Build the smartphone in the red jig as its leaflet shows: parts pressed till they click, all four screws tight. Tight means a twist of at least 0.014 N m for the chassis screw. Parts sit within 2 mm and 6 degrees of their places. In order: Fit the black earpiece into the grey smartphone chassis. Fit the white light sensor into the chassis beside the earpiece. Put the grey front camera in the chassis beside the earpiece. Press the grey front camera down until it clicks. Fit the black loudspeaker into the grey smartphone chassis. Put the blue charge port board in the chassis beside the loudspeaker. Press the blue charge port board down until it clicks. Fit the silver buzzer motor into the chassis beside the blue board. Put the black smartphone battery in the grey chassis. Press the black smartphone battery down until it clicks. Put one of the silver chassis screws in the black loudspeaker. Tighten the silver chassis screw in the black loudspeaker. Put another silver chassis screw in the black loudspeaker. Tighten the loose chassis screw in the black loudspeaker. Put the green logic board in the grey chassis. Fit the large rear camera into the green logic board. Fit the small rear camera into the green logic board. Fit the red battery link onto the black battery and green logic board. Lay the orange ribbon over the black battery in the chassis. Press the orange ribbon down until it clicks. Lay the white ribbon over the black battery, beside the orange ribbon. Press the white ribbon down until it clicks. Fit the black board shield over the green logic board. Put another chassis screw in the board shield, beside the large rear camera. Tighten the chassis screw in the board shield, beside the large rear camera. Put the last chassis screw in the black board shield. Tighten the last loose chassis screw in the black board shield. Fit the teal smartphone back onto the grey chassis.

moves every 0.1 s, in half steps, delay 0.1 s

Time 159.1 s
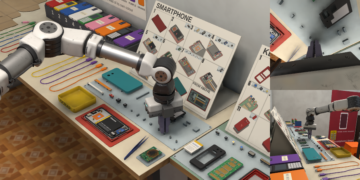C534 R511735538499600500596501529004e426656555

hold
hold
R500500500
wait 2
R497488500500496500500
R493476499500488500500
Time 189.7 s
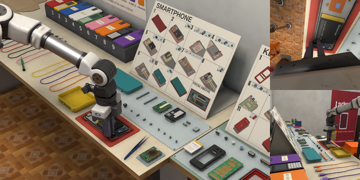C534 R466735536500600500543500590009e387644564

R498502496500438500500
R500500494500404500500
R500500494499392499500
R503498494499390499500
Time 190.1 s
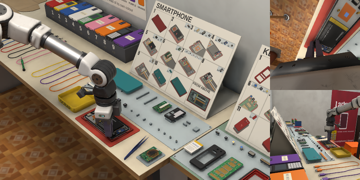C534 R466735535500600500508500600007e387643564

R501498496499390499500
R504498496499388499500
R504500496499388499500
R504500496497388500500e507498498
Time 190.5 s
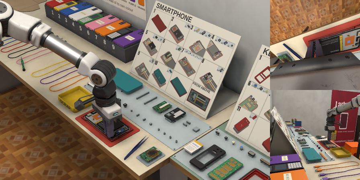C534 R466735534501600500437501577007e388641563

R506500497497390500500
R507502498499390499500
R506504500500390500500
R503504500500412500500
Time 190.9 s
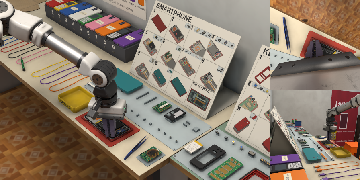C534 R468735534502600499401502512007e389640563

R503504500500452500500
hold
hold
hold
